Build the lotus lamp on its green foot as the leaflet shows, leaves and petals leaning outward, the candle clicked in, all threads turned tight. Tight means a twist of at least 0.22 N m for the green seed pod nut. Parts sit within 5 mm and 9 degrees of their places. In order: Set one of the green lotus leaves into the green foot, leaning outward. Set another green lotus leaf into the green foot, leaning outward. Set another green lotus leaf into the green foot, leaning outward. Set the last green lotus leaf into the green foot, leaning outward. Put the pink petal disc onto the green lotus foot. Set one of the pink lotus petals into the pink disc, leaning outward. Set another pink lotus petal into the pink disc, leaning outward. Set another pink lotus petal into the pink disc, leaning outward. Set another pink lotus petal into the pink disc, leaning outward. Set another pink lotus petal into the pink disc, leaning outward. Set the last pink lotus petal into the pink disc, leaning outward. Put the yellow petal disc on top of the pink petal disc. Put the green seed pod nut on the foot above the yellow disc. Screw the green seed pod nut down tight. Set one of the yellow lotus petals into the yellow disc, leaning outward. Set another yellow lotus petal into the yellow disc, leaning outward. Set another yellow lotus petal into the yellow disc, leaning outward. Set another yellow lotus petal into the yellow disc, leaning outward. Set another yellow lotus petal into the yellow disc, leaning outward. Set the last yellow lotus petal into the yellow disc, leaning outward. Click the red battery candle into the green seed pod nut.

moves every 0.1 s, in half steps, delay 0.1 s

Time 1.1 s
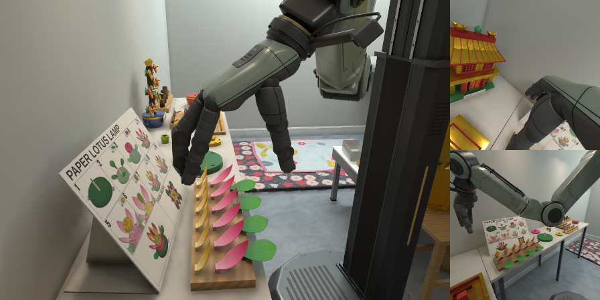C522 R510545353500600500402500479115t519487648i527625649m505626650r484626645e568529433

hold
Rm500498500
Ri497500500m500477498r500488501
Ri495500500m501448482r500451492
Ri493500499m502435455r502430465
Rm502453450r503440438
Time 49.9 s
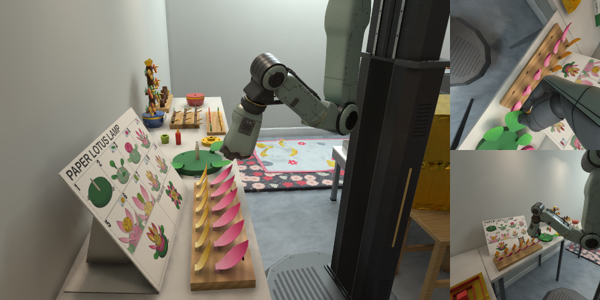C522 R509588473476563574471568432000t519546649i523563650m508553581r487550571e589571497

R431496575494560510500
R424496579492564511500
R422494583491570514500
R417490587491576516500
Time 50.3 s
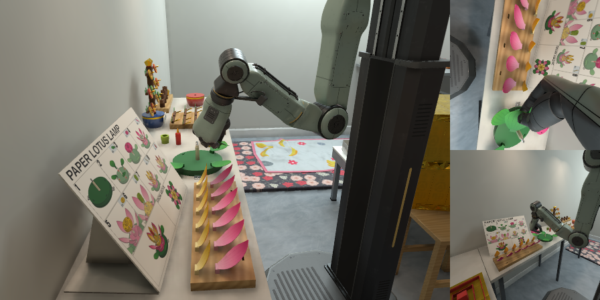C522 R495588490508568573437560451000t519546649i523563650m508553581r487550571e578571490

R415488591490580519500
R415484591489584522500
R420482588488584524500
R423478589487584527500
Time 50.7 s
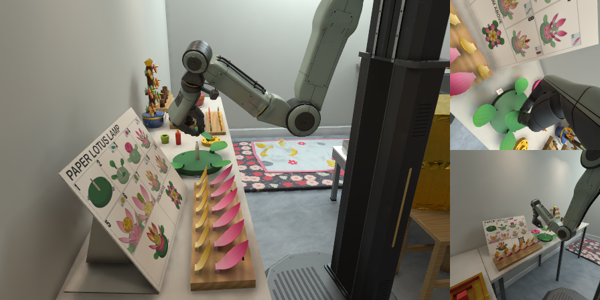C522 R479585509538577551412547495000t519546649i523563650m508553581r487550571e559569489

R428476586487580527500
R453484557494550519500t502506499m500500499
R482494521499518507500
hold
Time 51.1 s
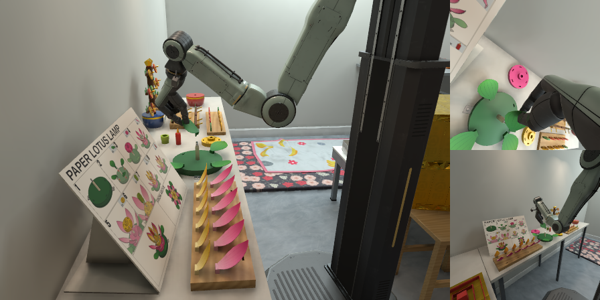C522 R467582523544586524413535534000t520547649i523563650m508553580r487550571e543564495

hold
R499500498501498502500
R498500501
R484494522497514506500
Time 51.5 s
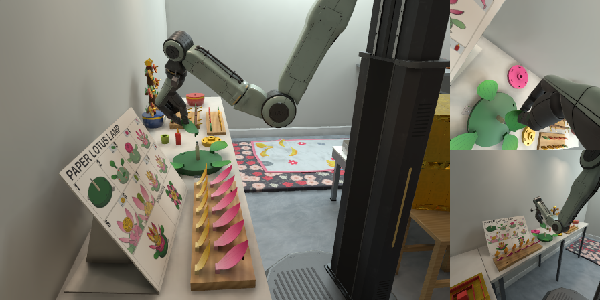C522 R467582522543587525412534534000t520547649i522564651m508553580r487550571e543564495

R458486561490548515500
R440482591483570518500
R436488602479576516500
R447504587479566507500
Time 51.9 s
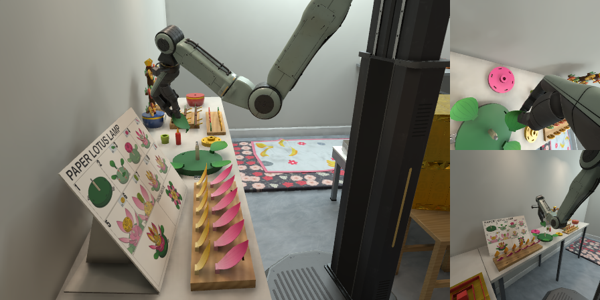C522 R457579535539592500428531562000t520547649i522564651m508553580r487550571e534559501

R464526560483548493500
R479542536484534483500
R488540516488522482500
R494532506490512481500
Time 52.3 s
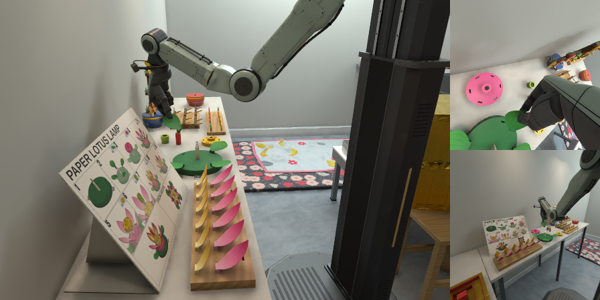C522 R450585546542587474456545577000t520547649i522564651m508553580r487550571e521549513

R496528502491506480500
R496526502492504481500
R496528502492504481500
R496528502490506481500
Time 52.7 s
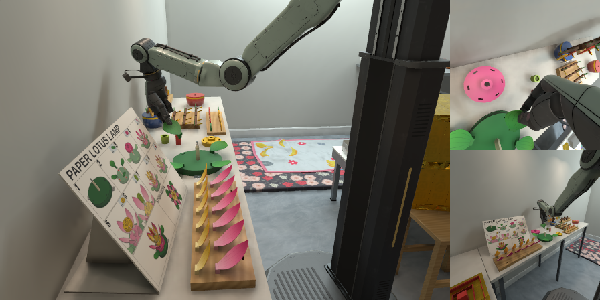C522 R450591547553577465468556576000t520547649i522564651m508553580r487550571e514541516

R498530501491506482500
R500544500495504491500
R502558499
R500548500
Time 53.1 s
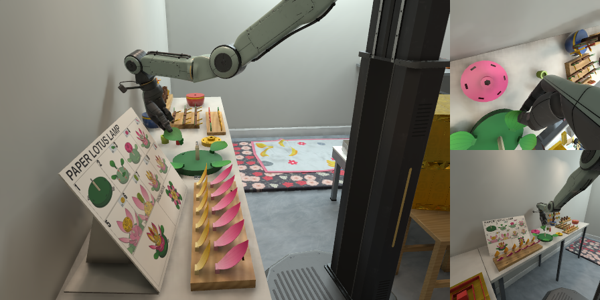C522 R450600547560569459477564573000t520547649i522564651m508553580r487550571e506532520

R500528500
R500512500
hold
hold
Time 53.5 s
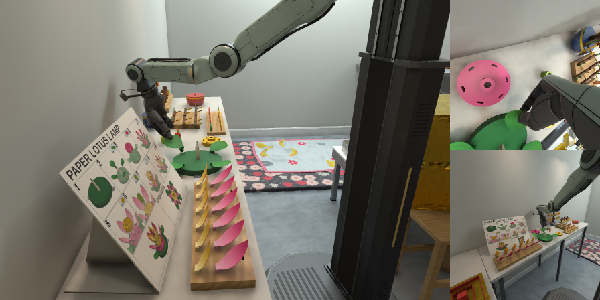C522 R450605547559569459477564574000t520547649i522564651m508553580r487550571e506532520

hold
hold
R500496496514502501500
R498494492526502502500
R500496491520502503500
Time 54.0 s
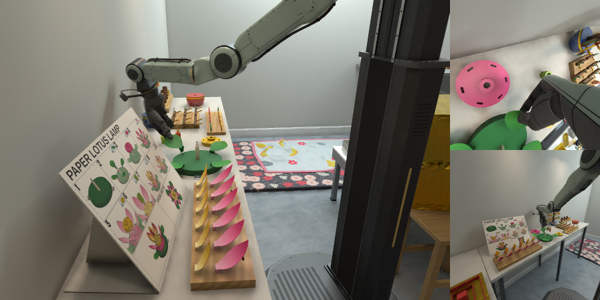C522 R450605547559571462477560576000t520547649i522564651m508553580r487550571e507534518

R500502496
R505512502
R509516504498500501500
R509512504492500506500
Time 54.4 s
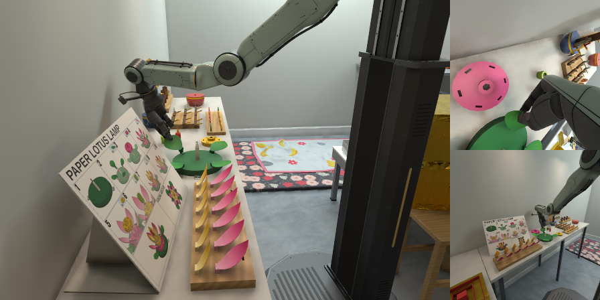C522 R450606546557575468477553582000t520547649i522564651m508553580r487550571e509537515

R508506507484500513500
R509508509479500516500
R509510513478500518500
R508514516480500518500
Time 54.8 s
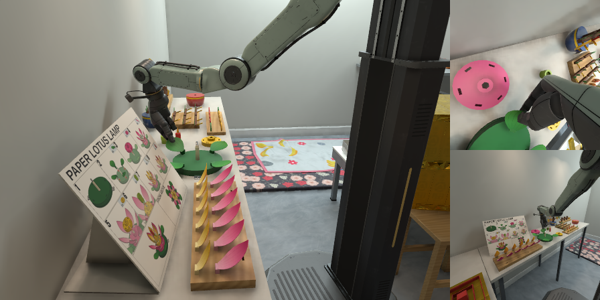C522 R452608547551576460472559576000t520547649i522564651m508553580r487550571e514542518

R508518514482500514500
R506512508490500507500
hold
hold
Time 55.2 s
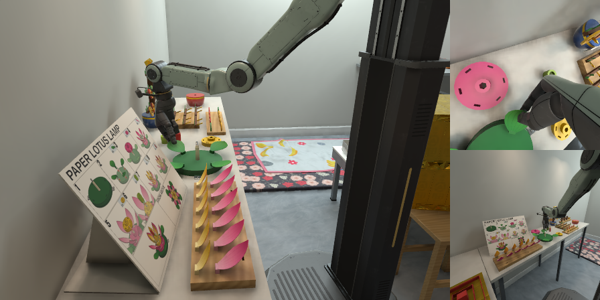C522 R453611549544575451466564568000t520547649i522564651m508553580r487550571e519544522

R499500498500500500500
hold
R502502499
hold
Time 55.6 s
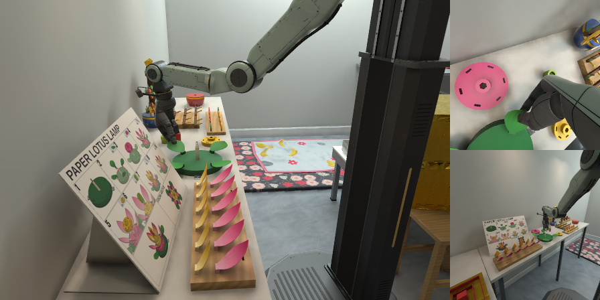C522 R453611549544575451466565568000t520547649i522564651m508553580r487550571e519544522

hold
R500508500t501504499i500496499
R501514502t500501500i500499500
Rt500499500i500500499
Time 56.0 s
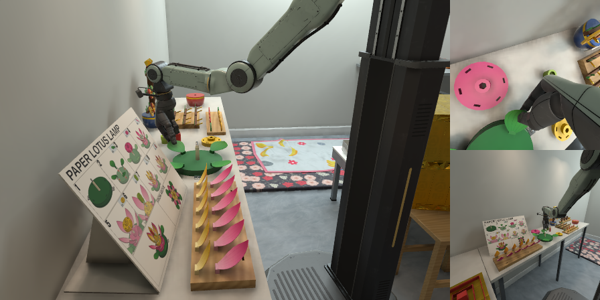C522 R453612550544575451466565568000t520547649i522564651m508553580r487550571e519544522

Ri500500499
Rt500499500i500501500
Ri499506501
R501500497t500499499i499508501
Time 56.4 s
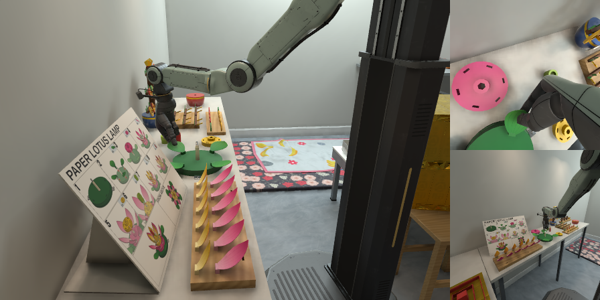C522 R453613550544575451466565568000t520544650i522563651m508553580r487550571e519544522

R500498500t500495499i498514500m500500503r500499503
R497494504t500490499i498518499m500500506r500499505
R491488509t500489499i499513497m500500507r500499506
R486480516t500491500i499507499m500500503r500500505
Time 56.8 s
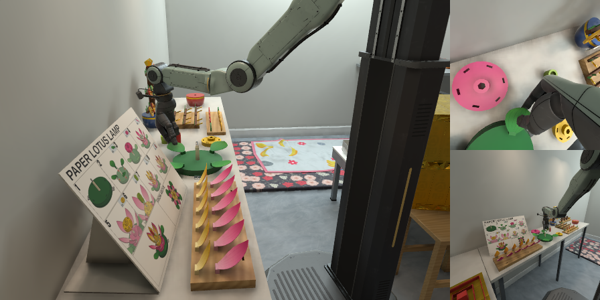C522 R453612550544575451466565568005t520540649i521575651m508552583r487549574e519544522

R482474521499498503500t500496500i500501500m500500503
R474474516498490510500m500500503r500500502
R470482500498480517500i500499500
R465492478498466530500
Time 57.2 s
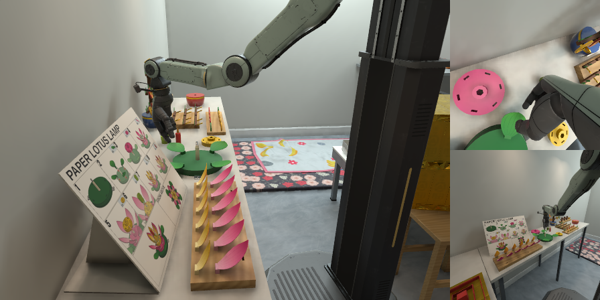C522 R449608554543576452461564566016t519532648i520581650m508552588r487549579e516540525

R462500463498456539500
R471504463500462534500
R480504475502474524500
R491504487500488513500
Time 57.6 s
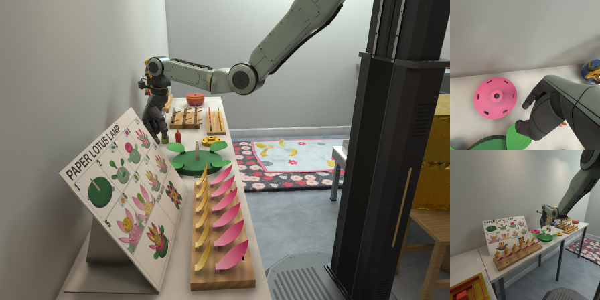C522 R441607548536586462431551551016t519532648i520581650m508552589r487549579e522547521

hold
hold
hold
R500500500
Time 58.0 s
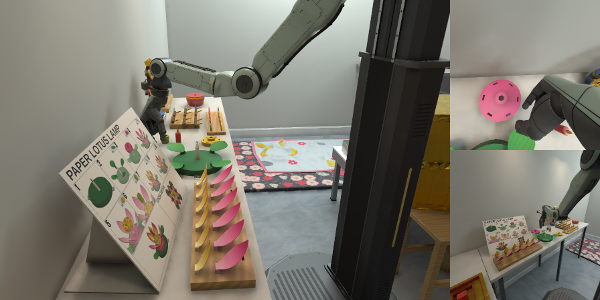C522 R439608547532588464425547547016t519532648i520581650m508552589r487549579e524549519

Rt500495501i499506501
Rt500482503i499519503
Rt500467501i499535500
Rt500464498i500536497
Rt500472497i500525496
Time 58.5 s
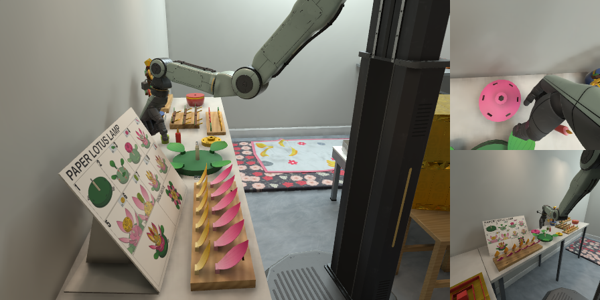C522 R439608547532588464425547547043t519515651i519601653m508552589r487549579e524549519

hold
hold
hold
hold
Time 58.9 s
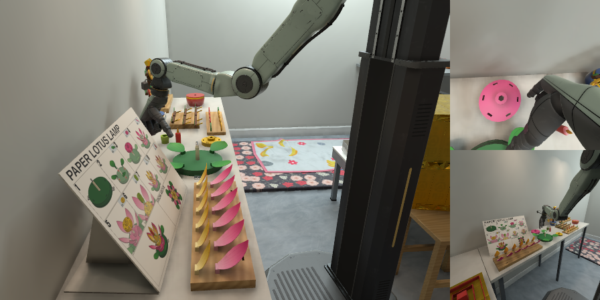C522 R439608547532588464425547547082t519487647i519624649m508552589r487549579e524549519

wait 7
R499498498499498503500t500508501i500497501
R498496496500496504500t500512501i500493501
R496492493501492506500t500513501i500491501
R494488489501488511500t500512500i500490500
R492488486502486512500t500511500i500490500
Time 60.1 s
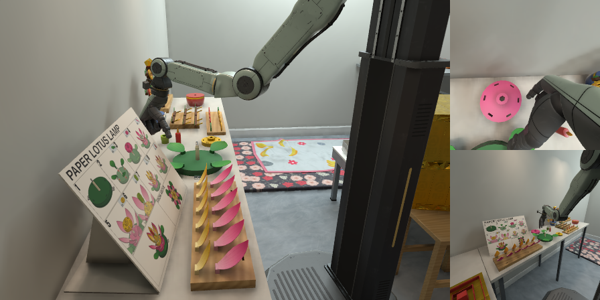C522 R439607546531589465422544545067t520498648i519616650m508552589r487549579e524549519

R492492486503486514500t500510499i500490500
R490494485502486517500t500510494i500490497
R492496484502486517500t501511486i500489491
R492500484504486516500t502511482i501490486
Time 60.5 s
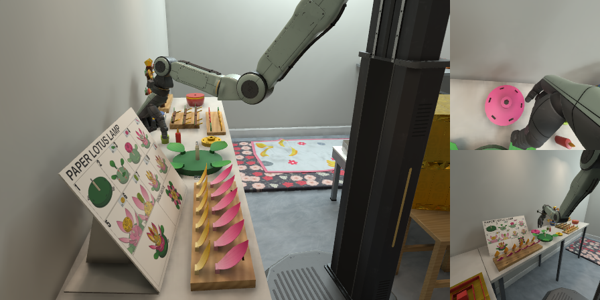C522 R437605543524592470414534537047t520512647i519603650m508552589r487549579e528553517

R492502484504484516500t501504490i502491484
R492506484504484516500t501503493i501497492
R490506485504486516500t500502497i500500498
R492510484505488518500t501505497i500499502m500500499r500500499
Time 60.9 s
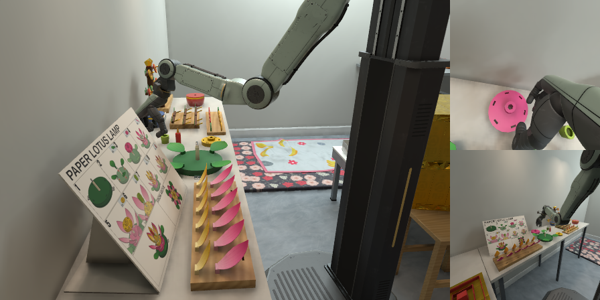C522 R434605540516596476406522527031t521521631i521590632m508552589r487549579e532556514

R492510486507488517500t500500499i501499497m499500500r500500501
R494514485506488515500t499499502i500499499r499500500
R492514486506490515500t499500502i500498499m500500497r500500498
R493516488505490513500t500499500i500499499m500500501r500500501
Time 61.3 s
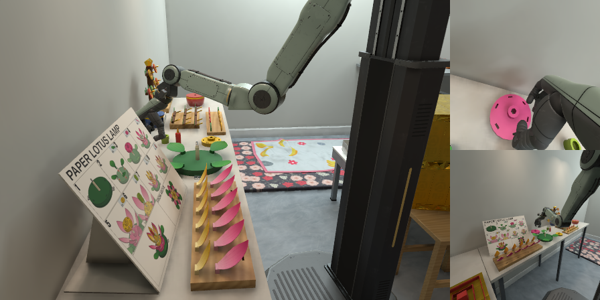C522 R432608537506598481402510518029t522524629i522590632m508552589r487548580e537559512

R493516488504492512500t500501500i500499499m501500500r501500500
R495520491504494512500t500502499i500498499m500500498r500500498
R498520492503494510500t500502500m500500496
R497516495m500500496r500500496
